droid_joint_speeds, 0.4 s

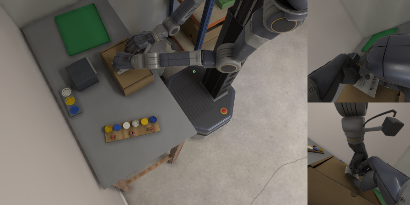R joints 15 -25 -11 73 -5 34 -2, 400 -171 899, 71 -2 -71, 71 0 71, 16, tips 15 31 124, 21 62 125, 4 62 125, -12 63 121, -28 65 110. L joints -41 19 3 53 31 -20 -32, 462 -172 890, 14 -28 -95, -66 69 -31, 0, tips 15 -44 123, 22 -52 126, 4 -49 125, -12 -51 122, -27 -53 110. Torso joints 795. Base. Camera 657 458 2026, -18 -31 -93, -85 53 -1

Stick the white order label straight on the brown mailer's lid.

[-0.08, -0.20, 0.09, 0.14, -0.04, 0.01, 0.03, 0.83, 0.000, 0.000, 0.000, 0.000, 0.000, 0.000, 0.000, 0.000, 0.000, 0.000, 0.000, 0.000, 0.000, 0.000, 0.000, 0.00, 0.00, 0.00, 0.00, 0.00, 0.00, 0.00, 1.00, 0.000, 0.000, 0.000, 0.000, 0.000, 0.000, 0.000, 0.000, 0.000, 0.000, 0.000, 0.000, 0.000, 0.000, 0.000, 0.000, 0.000, 0.000, 0.000]
